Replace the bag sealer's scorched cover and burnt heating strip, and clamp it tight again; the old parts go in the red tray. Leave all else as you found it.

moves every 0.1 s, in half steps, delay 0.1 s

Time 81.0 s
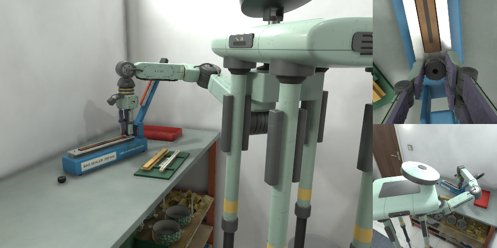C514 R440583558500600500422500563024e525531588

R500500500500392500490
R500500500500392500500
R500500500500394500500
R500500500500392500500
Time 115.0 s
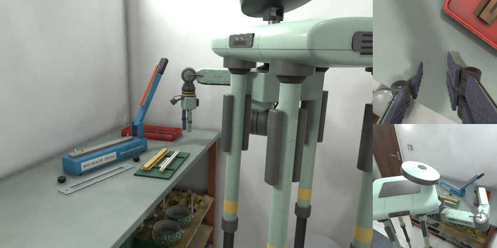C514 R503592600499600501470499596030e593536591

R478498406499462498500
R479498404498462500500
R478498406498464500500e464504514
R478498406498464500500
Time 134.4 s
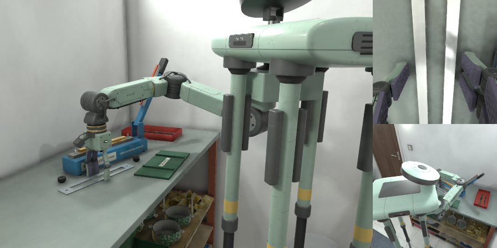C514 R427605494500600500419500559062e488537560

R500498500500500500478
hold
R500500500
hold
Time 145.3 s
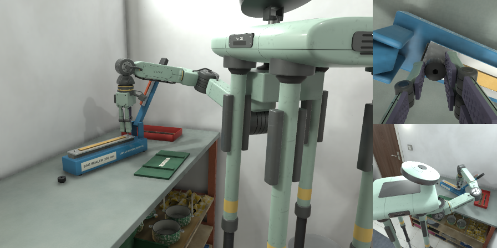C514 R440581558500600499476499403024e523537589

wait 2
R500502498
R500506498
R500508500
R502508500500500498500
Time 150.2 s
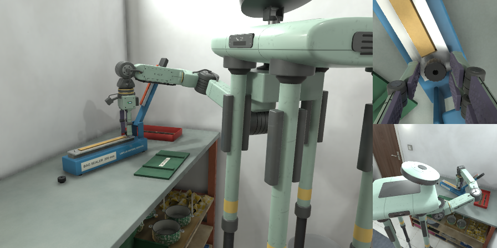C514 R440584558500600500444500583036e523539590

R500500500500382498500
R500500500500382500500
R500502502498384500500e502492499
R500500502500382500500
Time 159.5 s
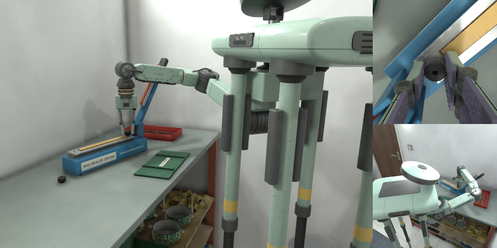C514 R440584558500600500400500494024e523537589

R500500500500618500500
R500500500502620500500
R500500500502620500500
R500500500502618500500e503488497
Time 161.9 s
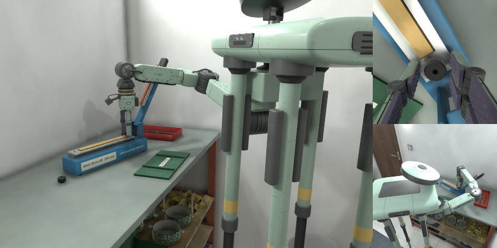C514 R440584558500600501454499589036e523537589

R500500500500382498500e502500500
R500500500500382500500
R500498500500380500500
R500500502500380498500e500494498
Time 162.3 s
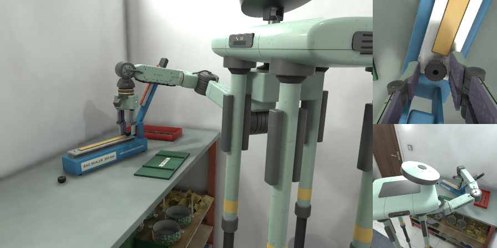C514 R440584558500600500402500520036e523539590

R500502500500380498500e503484497
R500500500500382500500
R500500500498384500500
R500500502500394500481e502490499
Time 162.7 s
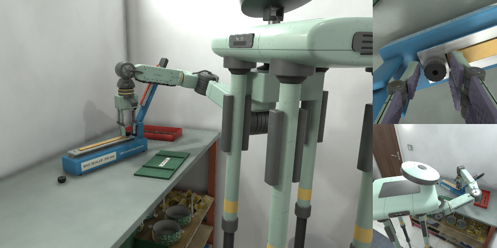C514 R440584558500600500423500436036e523539590

R500500500500446500500
R500498500500510500500
R500500500500566500500
R500500500500602500500
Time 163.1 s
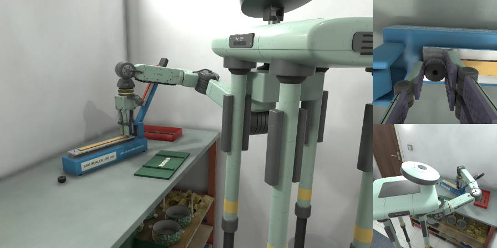C514 R440584558500600500439500421025e523538590

R500500500500616500500
R500500500500616500500e506466491
R500500500502618500490
R500500500502620500500
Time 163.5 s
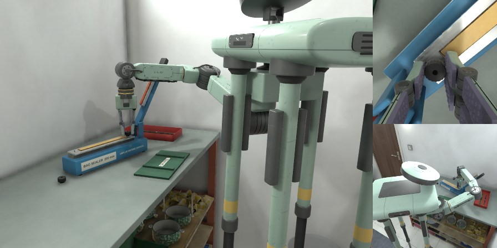C514 R440584558500600500400500494024e524532588

R500500500500618500500e502492499
R500500500500618500500e500504502
R500500500502618500500e500500500
R500500500502616500500e500506502
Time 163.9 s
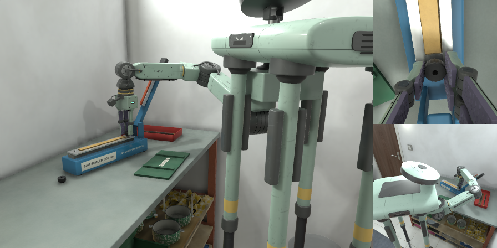C514 R440584558501600500433500574024e525529587

R500500500502620500500
R500500500502620500500e502500500
R502500500502618500500e502500500
R502500500502618500500e502494499
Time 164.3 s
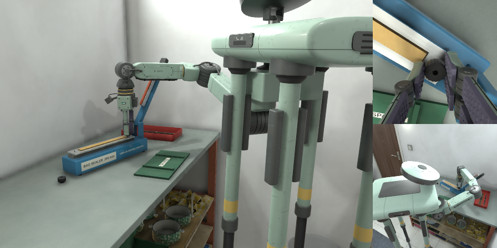C514 R440584558500600500515500599024e525529587

R500500500502620500500e500500500
R500500500502608500512
R500500498500550500500
R500500498500490498500
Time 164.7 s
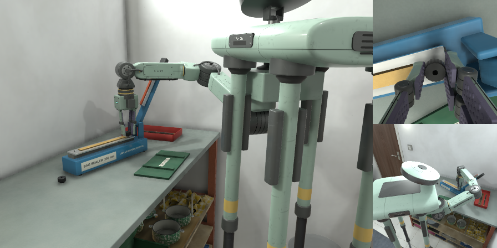C514 R440584558500600500582500558026e525528587

R500500500500440498500
R500500500500408500500
R500500500500398500500
R502500500500396500500
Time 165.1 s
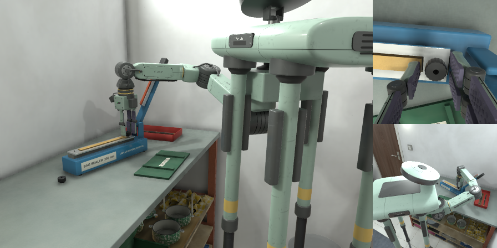C514 R440584558500600500544500590036e524531588

R500500500500394500500
R500502500500394500500
R500500500500396500500
R502500500500394498500e493528504
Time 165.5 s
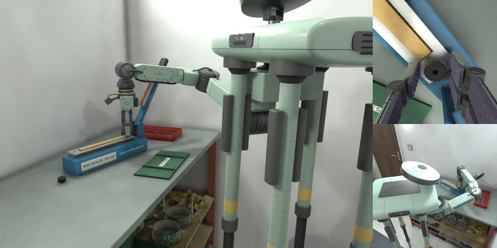C514 R440584558500600500467500594036e524536589

R500500500500396498500
R500500500500396500500e498500500
R500500500500396500500e504488499
R500500500500406500481
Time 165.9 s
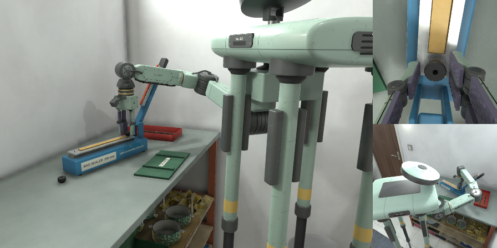C514 R440584558500600501409500542036e523539590

R500502500498454500500
R500502500500512500500
R500500500500562500500
R500498500500592500500
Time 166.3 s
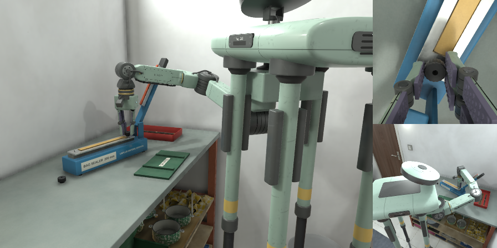C514 R440584558500600500403500525025e523539590

R500498500500602500500
R500498500500604500500
R500498500500604500490
R500498500500604500500
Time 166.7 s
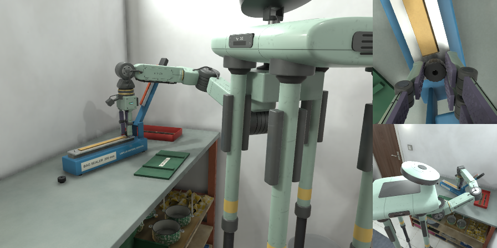C514 R440585558500600500448500585024e524535589

R500498500500606500500
R500498500502604500500
R500498500502608500500e501488496
R500498500502606500500e498502500
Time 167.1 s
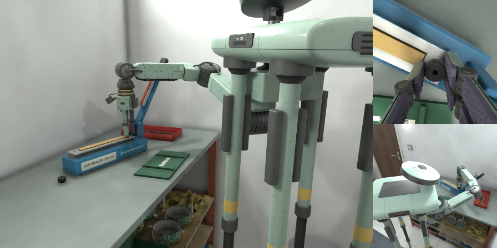C514 R440585558500600500525500597024e525529587

R500498500502604500500
R500498500502596500500e501490496
R500498500502560500500
R500498500500522500500
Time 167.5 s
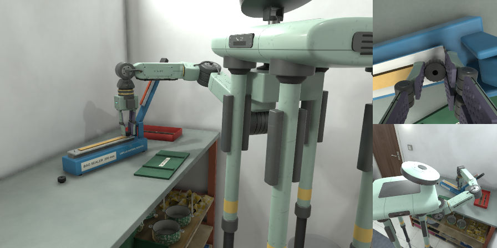C514 R440585558500600500583500556024e525528587

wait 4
R500498498
hold
R500496498
hold
hold
R500496498500484500512
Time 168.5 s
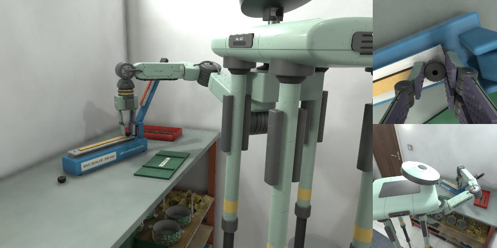C514 R440585558500600500585500552024e525528587

R500496498500464500500
R500496498500436498500
R500496498500408498500
R500496498500396500500
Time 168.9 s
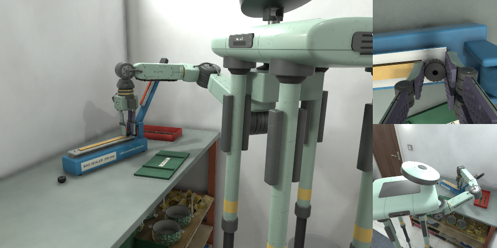C514 R440585558500600500561499579024e525530588

R500498498500394500500
R500502500500394498500
R500502500500394498500
R500500500498398500500
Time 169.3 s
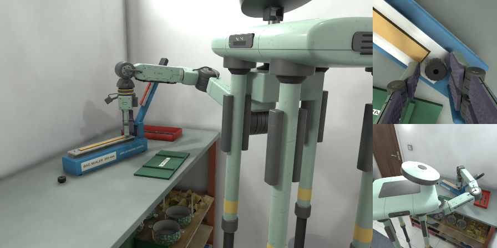C514 R440584558500600501486499599036e523535589

R502500500500396500500e496530507
R500502500500392500500
R500502500500394498500e500494498
R500500500500394498500
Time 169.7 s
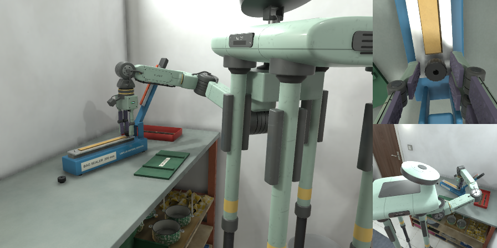C514 R440584557500600500420500559036e522541590

R500498500500406500481
R500500500500454500500
R500500502500510500500
R500500500500560500500
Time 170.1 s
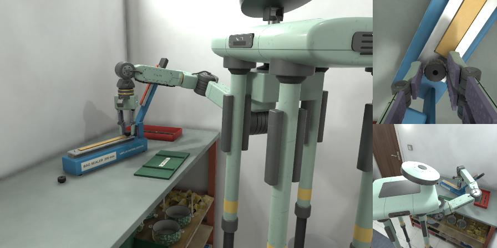C514 R440584558500600501401500516026e522540590

R500500500500592500500
R500500500500602500500
R500500500500606500500
R500500500500606500490
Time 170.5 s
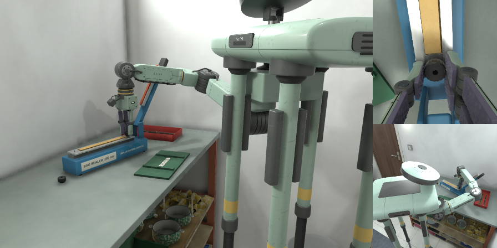C514 R440584558501600500432500573024e523537589

R500500500502606500500
R500500498502606500500
R500500498502604500500
R500500498502606500500
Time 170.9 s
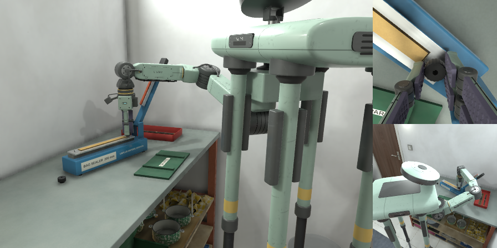C514 R440584558501600500505500600024e524532588

R502500499502604500500e502498500
R500500498502606500500
R500500498500598500500
R500500498500558500500
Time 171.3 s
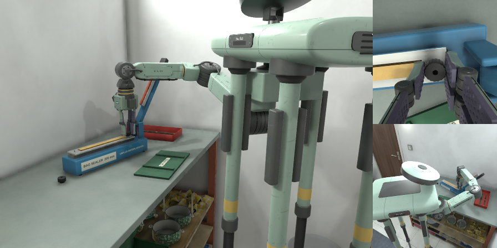C514 R440584558500600500575500567024e525529587

R500500498500522500500
hold
hold
R500500498500498500516
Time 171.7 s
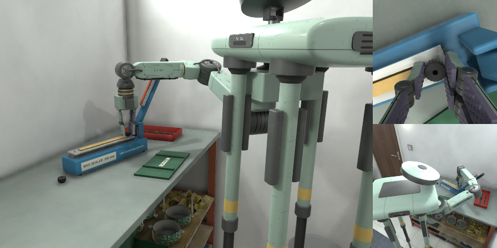C514 R440584558500600500586500552024e525527587

hold
hold
hold
hold
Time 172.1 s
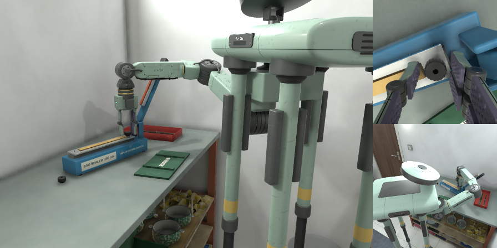C514 R440584558500600500585500552040e525527587

hold
R500496498
R499476498e495510503
R496458491500496500500e487514501
R486466466500476500500e468508488
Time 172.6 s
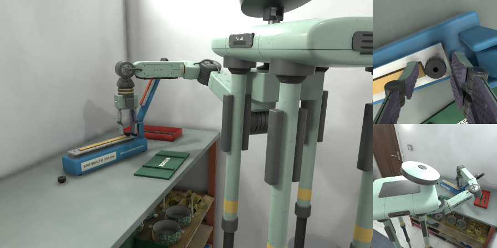C514 R440582557500600500585500552040e525527587

R473480434500452500500e452508478
R465492411500440498500
R461498400500432500500
R458502397500428500500
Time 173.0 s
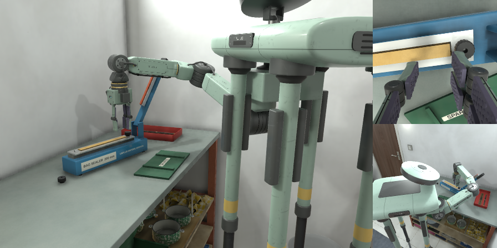C514 R435577545500600500566500575040e515529582

R454500398500428500500
R453500401500430500500e431502437
R449500401500430500500e433500430
R443500405500434502500
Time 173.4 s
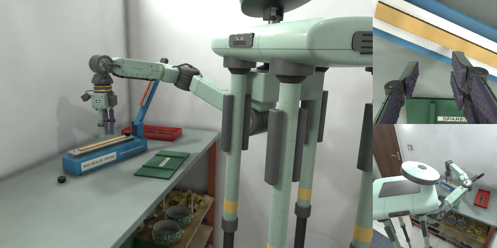C514 R425577522501600501516499599040e499531570

R439502406498434501500
R436502412500436500500
R435502416500436502500
R437504420500428502500
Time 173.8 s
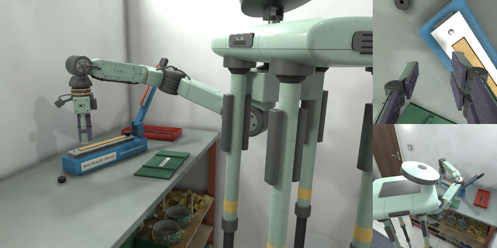C514 R412577502501600501467500595040e484533551

R446514435500428502500
R457544450500442502500
R469570466500462502500
R482570483500478502500
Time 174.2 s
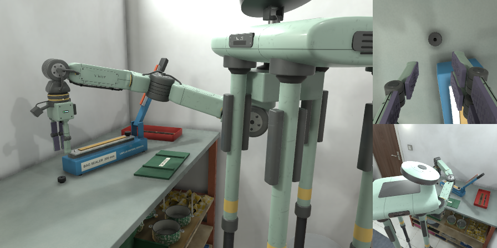C514 R400581487501600501426500567040e476537532

R494550499500492502500
R500528502
hold
hold
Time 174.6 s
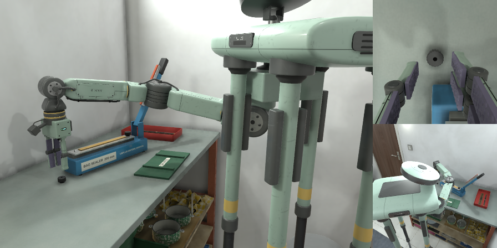C514 R398593485500600501419500559040e474543531

hold
R502512500
R502528500
R500538500
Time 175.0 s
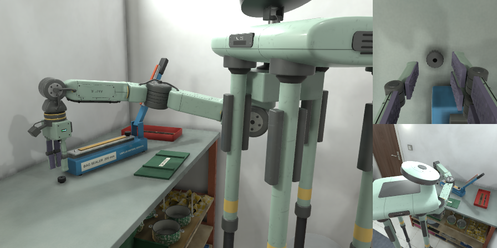C514 R398595485500600500420500559040e474544532

R500540500
R502536500
R502528500
R500514502
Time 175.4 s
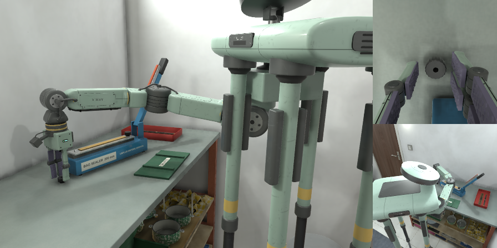C514 R398603485500600500420500559040e474547533

hold
hold
R500500500500500500477
hold
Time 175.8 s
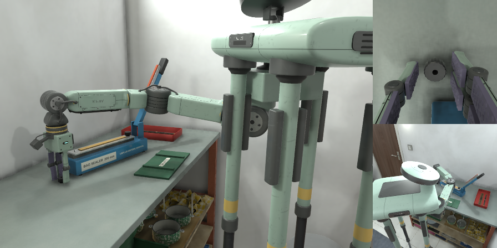C514 R398604485500600500420500559040e474548534

hold
hold
hold
hold
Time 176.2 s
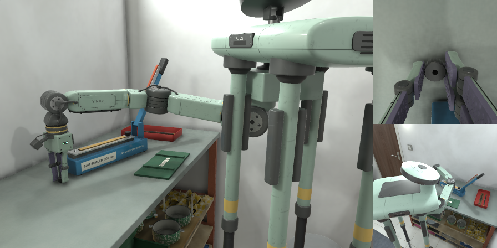C514 R398604485500600500420500559024e474548534

hold
R500500500500500500490
hold
hold
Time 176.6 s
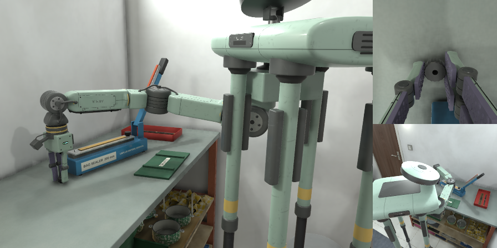C514 R398604485500600500420500559024e474548534

hold
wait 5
R500478500
R500454500500494500500
R500430500500466500500
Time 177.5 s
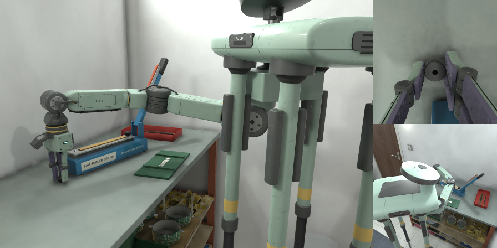C514 R398602485500600500420500559024e474548534

R500418502500436500500
R502416509500418500500
R505424520500408500500
R507452531500408500500
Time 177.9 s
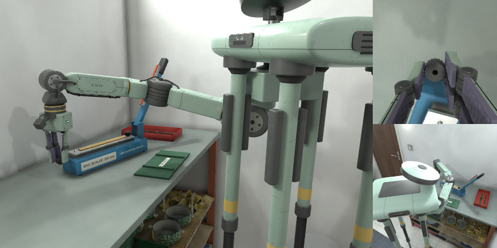C514 R398585486500600500402500521024e475540531

R505470536500404500500
R506488541500406498500
R509494546500404498500
R512498552500406500500
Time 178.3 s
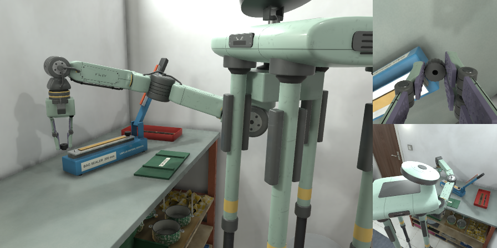C514 R400577493500600500412500452024e477537536

R511500554500406500500
R510502542500420500500
R505506528500436500500
R503518519500464500500
